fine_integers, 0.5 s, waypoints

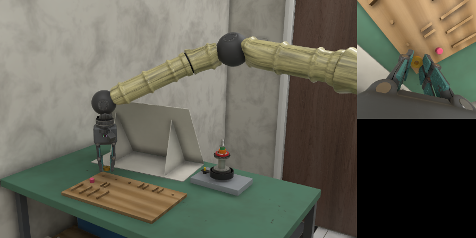R 921 -505 62, 0 0 -100, 98 20 1, 25. Base. Camera 602 861 614, 4 -96 -27, -100 -4 0
92069,-50540,6173,19847,24342,105,2461,0,0,0

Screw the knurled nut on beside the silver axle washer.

80642,-45024,11128,11411,29227,74,1901,-1,0,-3
